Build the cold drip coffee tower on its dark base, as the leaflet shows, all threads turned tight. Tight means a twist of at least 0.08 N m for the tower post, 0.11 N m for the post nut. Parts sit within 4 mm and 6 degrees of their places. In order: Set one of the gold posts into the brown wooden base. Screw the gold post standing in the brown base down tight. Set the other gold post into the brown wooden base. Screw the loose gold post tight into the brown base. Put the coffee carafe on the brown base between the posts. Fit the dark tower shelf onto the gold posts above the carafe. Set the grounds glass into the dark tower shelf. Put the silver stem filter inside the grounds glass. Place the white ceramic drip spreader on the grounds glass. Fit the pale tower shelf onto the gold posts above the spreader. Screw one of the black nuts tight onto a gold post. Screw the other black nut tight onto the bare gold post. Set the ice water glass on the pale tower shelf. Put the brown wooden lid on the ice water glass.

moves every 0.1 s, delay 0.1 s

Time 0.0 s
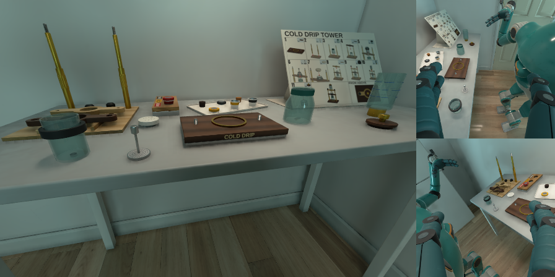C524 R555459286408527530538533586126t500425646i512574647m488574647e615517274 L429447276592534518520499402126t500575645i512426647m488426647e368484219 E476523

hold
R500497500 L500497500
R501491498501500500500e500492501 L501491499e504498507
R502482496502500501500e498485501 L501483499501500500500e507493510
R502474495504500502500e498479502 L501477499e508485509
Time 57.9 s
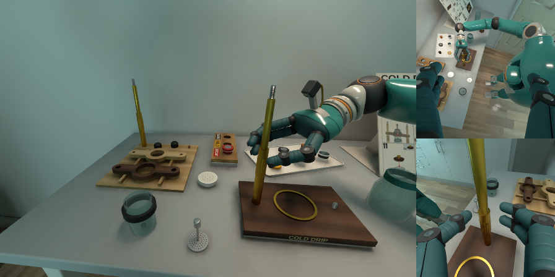C524 R523539318411534469467499594043t500470646i512529647m488529647e608514268 L468418289569572494509483402126t500575645i512426647m488426647e399437261 E491524

R500515500498496508500
R500507500499498504500
hold
R500500500
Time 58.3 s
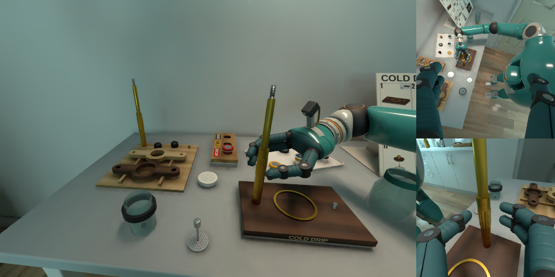C524 R523543318410526465463498593043t500470646i512529647m488529647e603518268 L468418289569572494509483402126t500575645i512426647m488426647e399437261 E491524

hold
Rt500505500i500496500m500496500
R501501500i500495500m500495500
R501502499t500505500i500495500m500495500
R501502499t500505500i500495500m500495500
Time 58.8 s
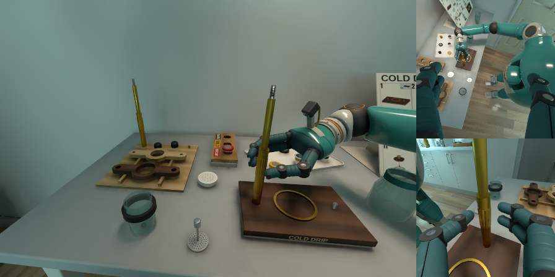C524 R524543318410526465464498593034t500475646i512525647m488525647e603518268 L468418289569572494509483402126t500575645i512426647m488426647e399437261 E491524

Rt500505500i500495500m500495500
Rt500505500i500495500m500495500
Rt500505500i500495500m500495500
Rt500505500i500495500m500495500
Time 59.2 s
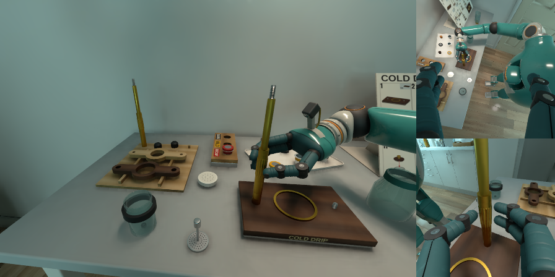C524 R524544317410526465464498593023t500480646i512520647m488520647e603518268 L468418289569572494509483402126t500575645i512426647m488426647e399437261 E491524

Rt500505500i500495500m500495500
Rt500505500i500495500m500495500
Rt500501500i500495500m500498500
Rt500504498i500497499m500497499
Rt500513494i500492496m500491496
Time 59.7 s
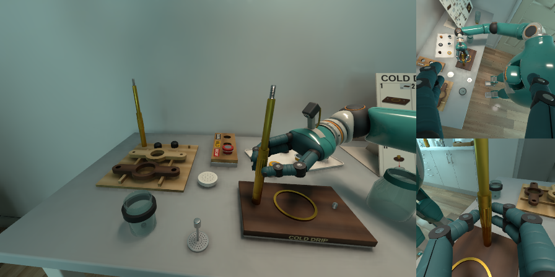C524 R524544317410526465464498593015t500484646i512515647m488516647e603518268 L468418289569572494509483402126t500575645i512426647m488426647e399437261 E491524

Rt500520491i500486494m500485494
Rt500522489i500484493m500483493
Rt500521490
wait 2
R501500500500508500500
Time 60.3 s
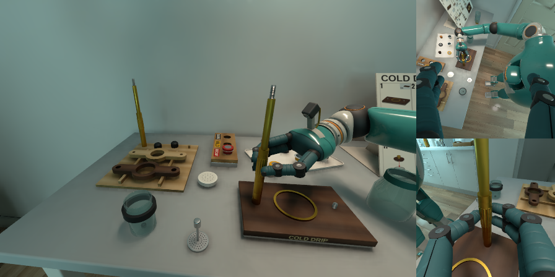C524 R524544317410526465464498593012t500486645i512514646m488515646e603518268 L468418289569572494509483402126t500575645i512426647m488426647e399437261 E491524

R501500499500515500500e522503476
R501501498500518500500
R501501498500518500500
R501501498500517500500
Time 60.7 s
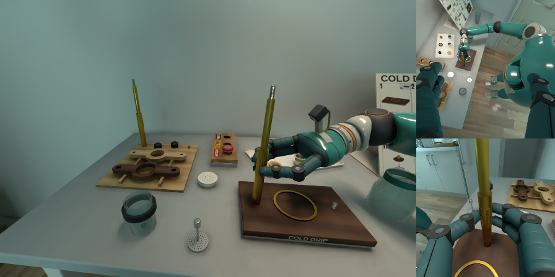C524 R524544317404526488487498599012t500486645i512514646m488515647e613520257 L468418289569572494509483402126t500575645i512426647m488426647e399437261 E491524

R501501499500517500500
R501501499500518500500
R500501498500518500500
R500502498500518500500
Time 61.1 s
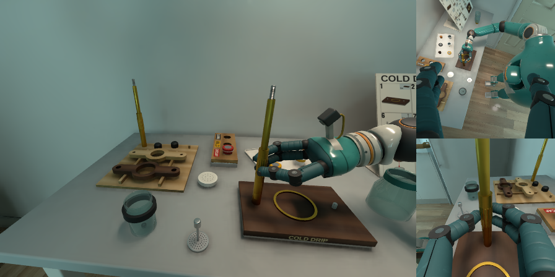C524 R524544317404526513513498599012t500486644i512514647m488515647e619521245 L468418289569572494509483402126t500575645i512426647m488426647e399437261 E491524

R500502499500518500500
R500502499500518500500e513493483
R500502499500517500500t500518492m500481492
R501502499500511501500
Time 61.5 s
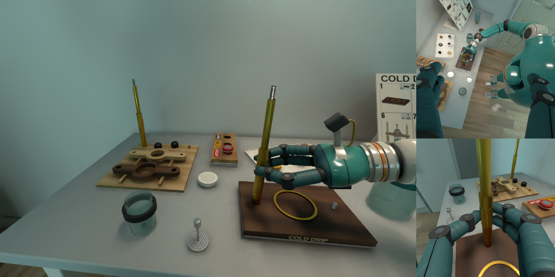C524 R523543316411526537538498593011t500487644i512514647m488516647e625518238 L468418289569572494509483402126t500575645i512426647m488426647e399437261 E491524

R502502500
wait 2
Rt500509496i500492496m500490496
Rt500499500i500499500m500499500
Rt500499500i500502500m500501500
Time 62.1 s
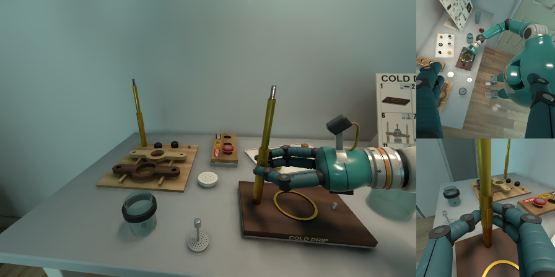C524 R523543316412525540541499591012t500486644i512514647m488516647e625518237 L468418289569572494509483402126t500575645i512426647m488426647e399437261 E491524

Rt500498500i500503500m500503500
R501501500t500498500i500504500m500504500
Rt500493500i500508500m500508500
Rt500488500i500509499m500508499
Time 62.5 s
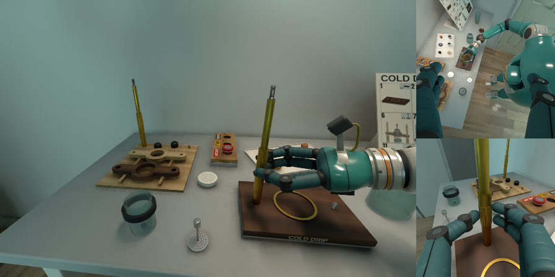C524 R524544316412525540541499591020t500482645i512518647m488519648e625518237 L468418289569572494509483402126t500575645i512426647m488426647e399437261 E491524

Rt500491500
hold
Rm500501500
hold
Rt500500501
hold
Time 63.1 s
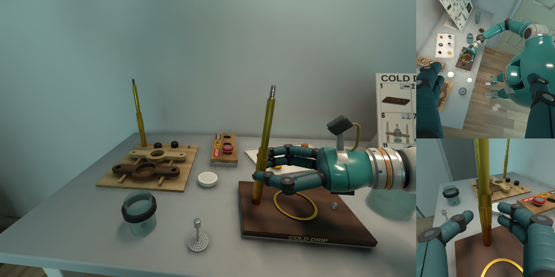C524 R524544316412525540541499591037t500472646i512526646m488526647e625518237 L468418289569572494509483402126t500575645i512426647m488426647e399437261 E491524

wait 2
R510497495
R520493491t500496500i500504501m500504500
R526490493499499498500
R525486500499497495500
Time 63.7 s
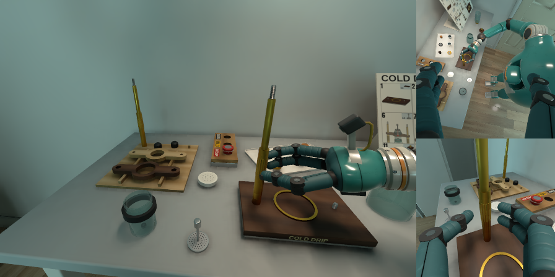C524 R530542314412525540541499591041t500471646i512528647m488528647e629515232 L468418289569572494509483402126t500575645i512426647m488426647e399437261 E491524

R518481517497495491500i500501500
R510477534495493487500e505458547
R507474542495492485500e497459554
R507474543495492484500
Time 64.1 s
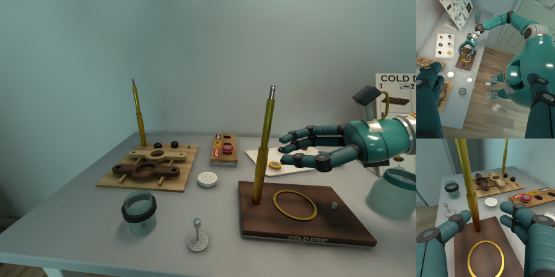C524 R536534323414541531533498594045t500469646i512530647m488530647e631499248 L468418289569572494509483402126t500575645i512426647m488426647e399437260 E491524

R507475540494492485500
R507475538495493486500
R504481530496495488500
R502487520497496492500
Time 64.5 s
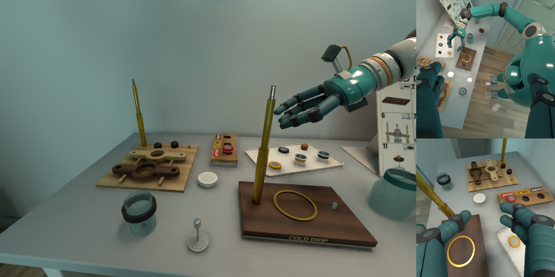C524 R539524340422561518521499598045t500469646i512530647m488530647e623490267 L468418289569572494509483402126t500575645i512426647m488426647e399437260 E491524

R501493510499498496500
hold
hold
R500500500500500500500
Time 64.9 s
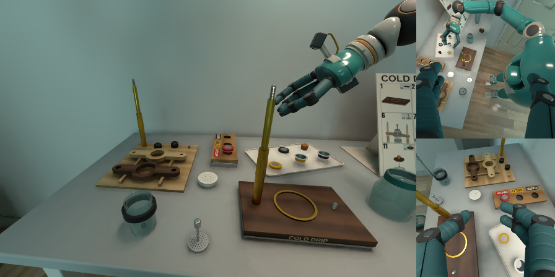C524 R540522344426565514518499598045t500469646i512530647m488530647e620489270 L468418289569572494509483402126t500575645i512426647m488426647e399437260 E491524

hold
hold
hold
B501503500
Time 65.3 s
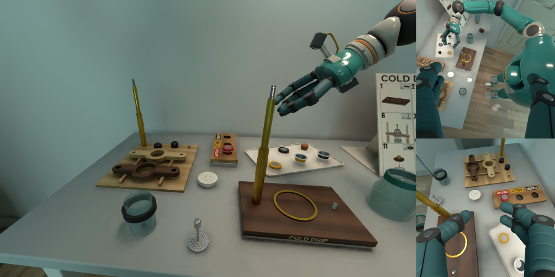C524 R540522344426565514518499598045t500469646i512530647m488530647e620489270 L468418289569572494509483402126t500575645i512426647m488426647e399437260 E491524

B502507499
B504512498
B506517497
B507521497
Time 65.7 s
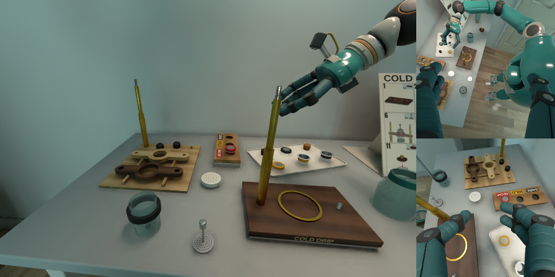C524 R540522344425565514518499598045t500469646i512530647m488530647e620489270 L468418289569572494509483402126t500575645i512426647m488426647e399437261 E491524

B508525497
B509528496
B511531495
B511534495
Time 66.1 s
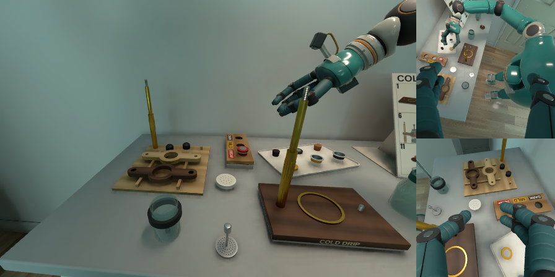C524 R540521344426565514518499598045t500469646i512530647m488530647e620489270 L468418289569572494509483402126t500575645i512426647m488426647e399437261 E491524

B512536495
B512536495
B512536495
B512536494
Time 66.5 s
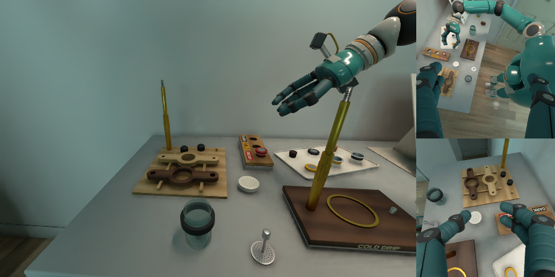C524 R540521344426565514518499598045t500469646i512530647m488530647e622489270 L468418289569572494509483402126t500575645i512426647m488426647e401437260 E491524

B512536494
B512534495
B511531496
B509528496
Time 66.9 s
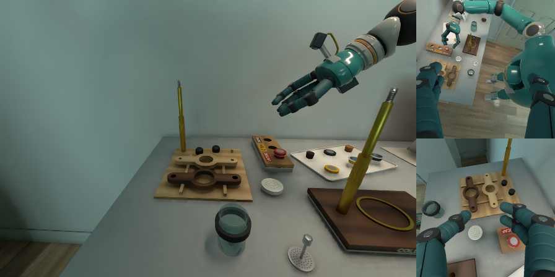C524 R540521344426565514518499598045t500469646i512530647m488530647e621489270 L468418289569572494509483402126t500575645i512426647m488426647e399437260 E491524

B508525496
R501500499 B507521497
B506517498
B504512498
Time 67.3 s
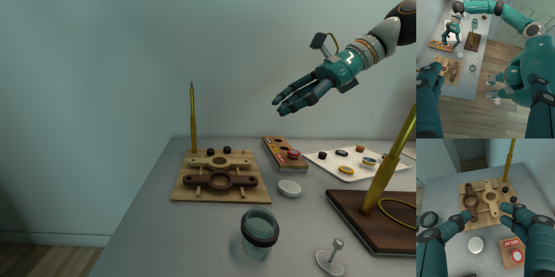C524 R540522344426565514518499598045t500469646i512530647m488530647e621489270 L468418289569572494509483402126t500575645i512426647m488426647e399437260 E491524

B502507499
hold
hold
hold
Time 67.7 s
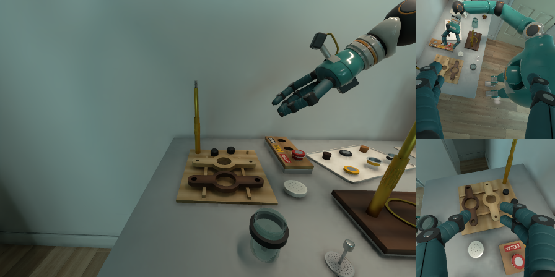C524 R540522344426565514518499598045t500469646i512530647m488530647e620489270 L468418289569572494509483402126t500575645i512426647m488426647e399437261 E491524

hold
hold
hold
hold
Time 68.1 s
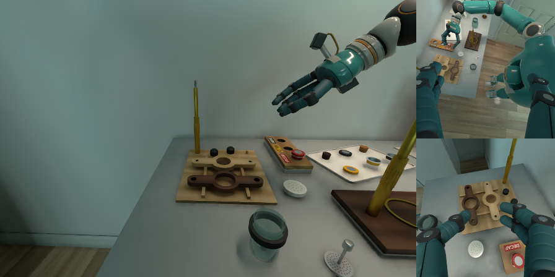C524 R540522344426565514518499598045t500469646i512530647m488530647e620489270 L468418289569572494509483402126t500575645i512426647m488426647e399437260 E491524

R499500499500501500500
R490499495501504502500
R480498491502508503500
R469496486503512505500
R462496482503515507500
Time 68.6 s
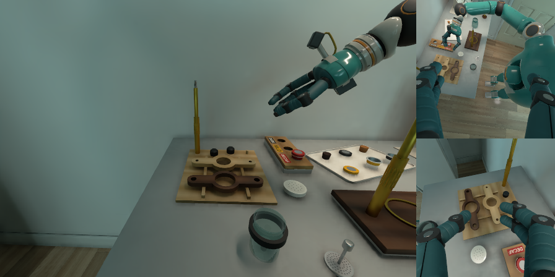C524 R534521341425562522527498596045t500469646i512530647m488530647e623489267 L468418289569572494509483402126t500575645i512426647m488426647e399437260 E491524

R463498484503516507500
R466501488504515506500
R467504494504514507500
R469507499504514507500e482541503
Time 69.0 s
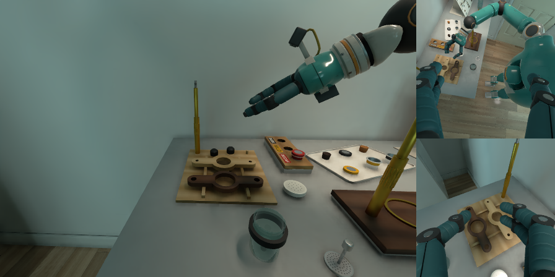C524 R518520335426553542548497588045t500469646i512530647m488530647e622491267 L468418289569572494509483402126t500575645i512426647m488426647e399437260 E491524

R472511504504516507500e472560498
R474515512505517507500e463566495
R476519519506518506500e455563492
R478526525506518506500e450558489
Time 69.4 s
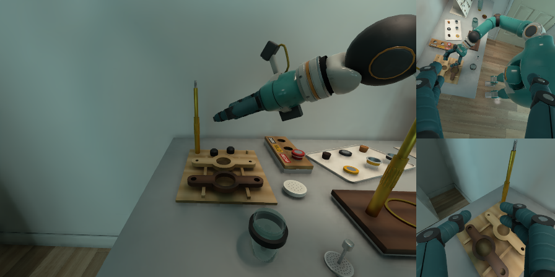C524 R505525338433542561566499575045t500469646i512530647m488530647e607518265 L468418289569572494509483402126t500575645i512426647m488426647e399437261 E491524

R481529531507518506500e446551486
R483533535507518505500e443544485
R486531534506516504500e445534486
R490525527505512502500
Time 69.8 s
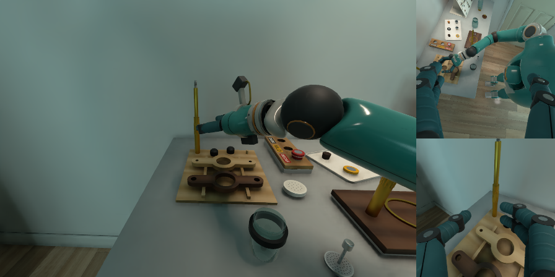C524 R497536352448530580584500555045t500469646i512530647m488530647e583536260 L468418289569572494509483402126t500575645i512426647m488426647e399437260 E491524

R494518517503508501500
R498509508
hold
hold
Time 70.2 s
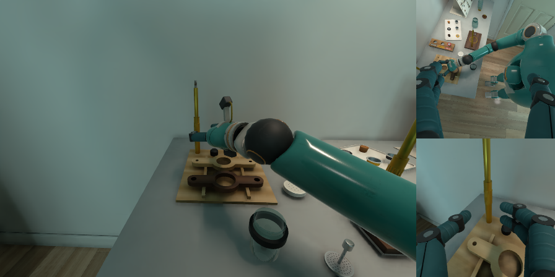C524 R495542358455526585588500547045t500469646i512530647m488530647e575540257 L468418289569572494509483402126t500575645i512426647m488426647e399437260 E491524

hold
R497501510
R493502519
R491503523
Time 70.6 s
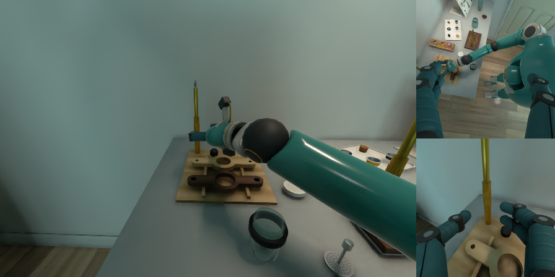C524 R493543363455526585589500546045t500469646i512530647m488530647e573539260 L468418289569572494509483402126t500575645i512426647m488426647e399437261 E491524

R491504523
R491504522
R491505520
R492505517
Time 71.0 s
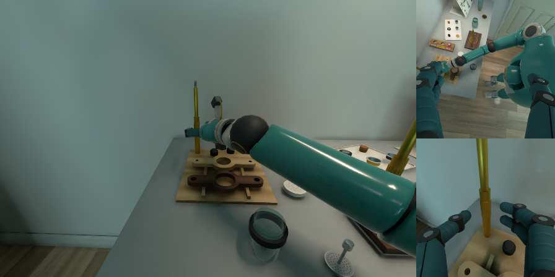C524 R489544372455526585588500547045t500469646i512530647m488530647e566535266 L468418289569572494509483402126t500575645i512426647m488426647e399437261 E491524

R493504514
R495503508
hold
hold
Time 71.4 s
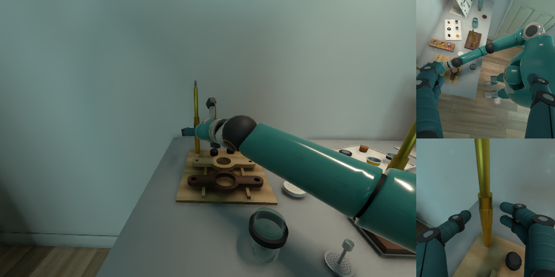C524 R487546376455526585588500547045t500469646i512530647m488530647e562533269 L468418289569572494509483402126t500575645i512426647m488426647e399437261 E491524

hold
R501499499
R502499498t500505500i500495500m500495500e504500500
Rt500506500e503500500
Rt500506500i500494500m500495500
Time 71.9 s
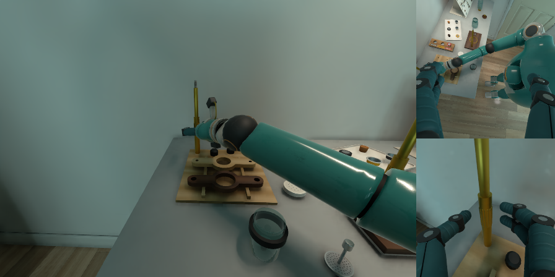C524 R487545376455526585589500546040t500471646i512528647m488528647e563533269 L468418289569572494509483402126t500575645i512426647m488426647e399437260 E491524

Rt500506500i500494500m500495500
Rt500506500i500494500m500495500
Rt500506500i500494500m500495500
Rt500506500i500494500m500495500
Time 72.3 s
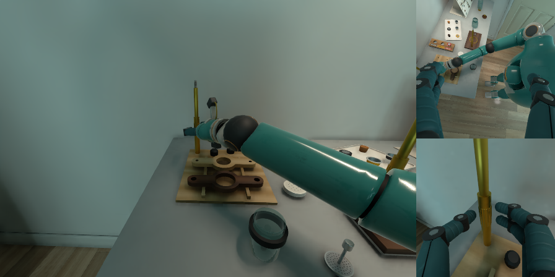C524 R487546376455526585589500547028t500478646i512521647m488523647e563533269 L468418289569572494509483402126t500575645i512426647m488426647e399437260 E491524

Rt500506500i500494500m500495500
Rt500506500i500494500m500495500
Rt500506500i500494500m500495500
Rt500500499i500499499m500494499
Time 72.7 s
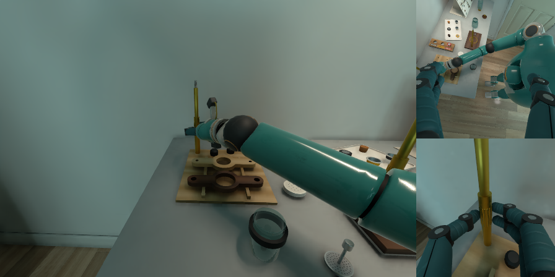C524 R487545376455526585589500547015t500484646i512516648m488517647e563533269 L468418289569572494509483402126t500575645i512426647m488426647e399437261 E491524

Rt500505498i500495498m500497499
Rt500512495i500490496m500493497
Rt500519492i500487495m500489496
Rt500519491i500485494m500488495
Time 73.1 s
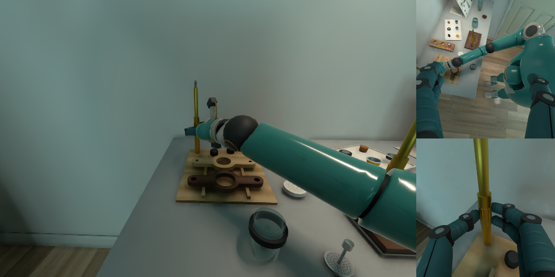C524 R487546376455526585589500547013t500485646i512514647m488515647e563533269 L468418289569572494509483402126t500575645i512426647m488426647e399437260 E491524

Rm500487495
hold
hold
R500490500
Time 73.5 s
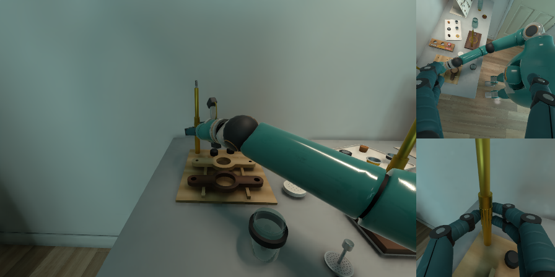C524 R487546376455526585589500547012t500486645i512514647m488515647e563533269 L468418289569572494509483402126t500575645i512426647m488426647e399437260 E491524

R500480500
R499472496e508494506
R499470490500501500500e509495504
R500465482499501500500
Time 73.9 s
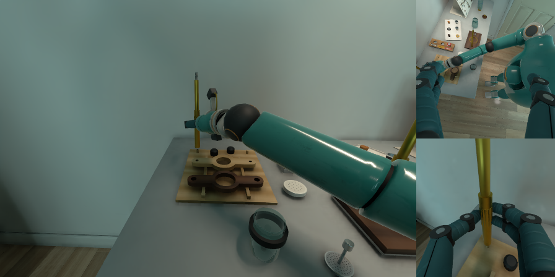C524 R487537374455526586589500546012t500486645i512514647m488515647e566531271 L468418289569572494509483402126t500575645i512426647m488426647e399437260 E491524

R499462475498501500500
R499461472498502499500
R499459471e503498503
R499459471499501499500e502495506
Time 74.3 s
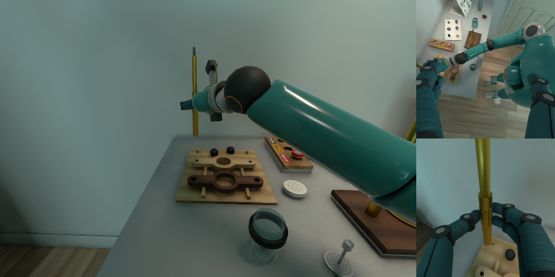C524 R487521363457529586590500544012t500486645i512514647m488515647e569531271 L468418289569572494509483402126t500575645i512426647m488426647e399437260 E491524

R499460471498501499500e498494507
R499458471498502499500e493492509
R498458470e490490511
R498461472498501499500e488489512
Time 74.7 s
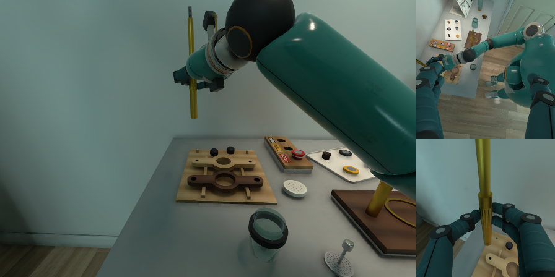C524 R488503350460531586590500543012t500486645i512514647m488515647e567528274 L468418289569572494509483402126t500575645i512426647m488426647e399437260 E491524

R499464474498501499500e486488513
R499471480499501500500e488489511
R499480486499501500500
R500489493
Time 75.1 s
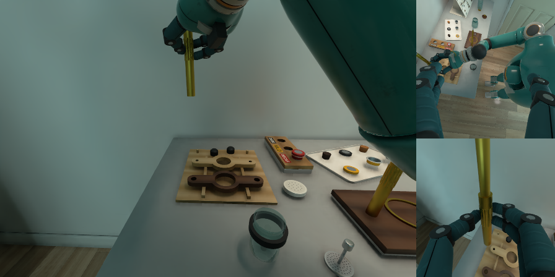C524 R488489340461534586591500541012t500486645i512514647m488515647e562523279 L468418289569572494509483402126t500575645i512426647m488426647e399437261 E491524

hold
hold
hold
B500498496
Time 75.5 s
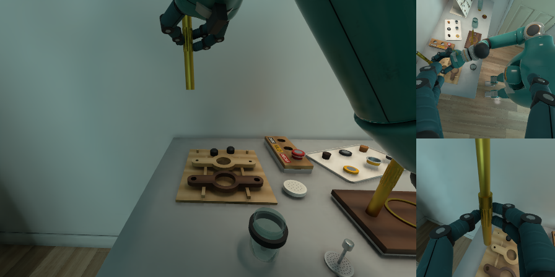C524 R488488338461534586591500541012t500486645i512514647m488515647e561523279 L468418289569572494509483402126t500575645i512426647m488426647e399437260 E491524

B502494486
B503488471
B504482456
B505478444
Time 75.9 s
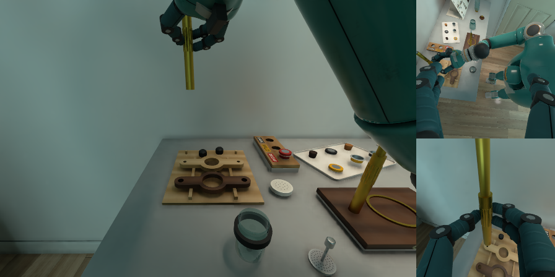C524 R488488339461534586591500541012t500486645i512514647m488515647e562523279 L468418289569572494509483402126t500575645i512426647m488426647e399437261 E491524

B506474436
B507472431
B507471430
B506472432
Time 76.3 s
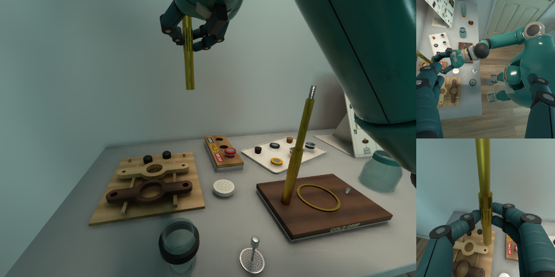C524 R488488339461534586591500541012t500486645i512514647m488515647e561523279 L468418289569572494509483402126t500575645i512426647m488426647e399437260 E491524

B505475438
B505479447
B504484459
B503490474
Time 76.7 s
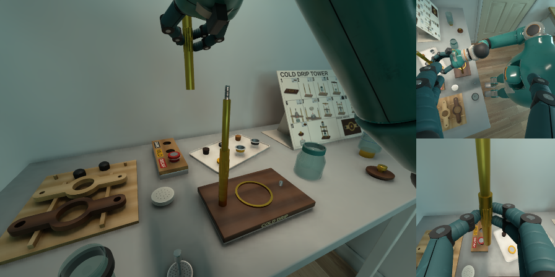C524 R488488339461534586591500541012t500486645i512514647m488515647e561523279 L468418289569572494509483402126t500575645i512426647m488426647e399437260 E491524

B501496489
hold
hold
hold
